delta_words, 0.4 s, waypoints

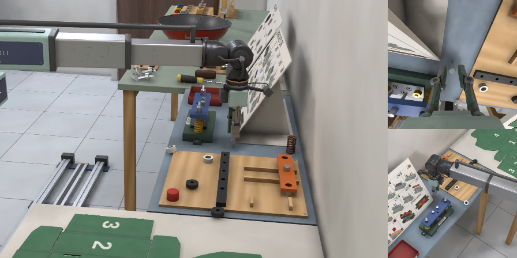R 139 630 1476, 0 100 0, 17 0 -98, 27. Camera 1487, 2 39 92, 100 -4 0

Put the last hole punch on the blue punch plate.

R right 0 tipaway 0 close 27
